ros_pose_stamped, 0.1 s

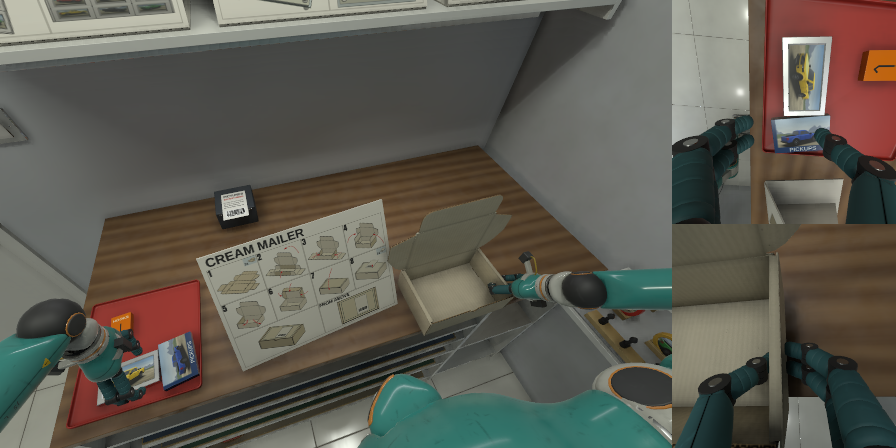R 359 -390 877, 56 6 -83, 2 -100 -6, 3, tips 0 -13 143, 12 7 144, -12 7 145. L 383 486 947, 0 0 -100, 100 3 0, 67, tips 0 43 146, 12 -41 146, -12 -41 147. Base. Camera 97 156 1605, 62 -20 -76, -30 -95 1
right_pose: {position: {x: 0.3592, y: -0.3898, z: 0.8770}, orientation: {x: -0.955, y: -0.001, z: -0.294, w: 0.032}}
right_gripper: {position: 0.0032}
right_thumb: {thumb_x: 0.0000, thumb_y: -0.0134, thumb_z: 0.1429}
right_index: {index_x: 0.0115, index_y: 0.0066, index_z: 0.1444}
right_middle: {middle_x: -0.0115, middle_y: 0.0071, middle_z: 0.1447}
left_pose: {position: {x: 0.3833, y: 0.4857, z: 0.9468}, orientation: {x: 0.696, y: 0.718, z: 0.000, w: 0.001}}
left_gripper: {position: 0.0666}
left_thumb: {thumb_x: 0.0000, thumb_y: 0.0426, thumb_z: 0.1457}
left_index: {index_x: 0.0115, index_y: -0.0411, index_z: 0.1464}
left_middle: {middle_x: -0.0115, middle_y: -0.0411, middle_z: 0.1465}
base: {forward: 0.0000, left: 0.0000, turn_left: 0.000}

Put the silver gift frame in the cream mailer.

right_pose: {position: {x: 0.3593, y: -0.3898, z: 0.8767}, orientation: {x: -0.955, y: -0.001, z: -0.294, w: 0.034}}
right_gripper: {position: 0.0000}
right_thumb: {thumb_x: 0.0000, thumb_y: 0.0124, thumb_z: 0.1280}
right_index: {index_x: 0.0115, index_y: -0.0114, index_z: 0.1353}
right_middle: {middle_x: -0.0115, middle_y: -0.0145, middle_z: 0.1329}
left_pose: {position: {x: 0.3962, y: 0.5109, z: 0.9308}, orientation: {x: 0.683, y: 0.731, z: 0.000, w: 0.001}}
left_gripper: {position: 0.0782}
left_thumb: {thumb_x: 0.0000, thumb_y: 0.0506, thumb_z: 0.1457}
left_index: {index_x: 0.0115, index_y: -0.0491, index_z: 0.1464}
left_middle: {middle_x: -0.0115, middle_y: -0.0491, middle_z: 0.1465}
base: {forward: 0.0001, left: 0.0001, turn_left: 0.000}
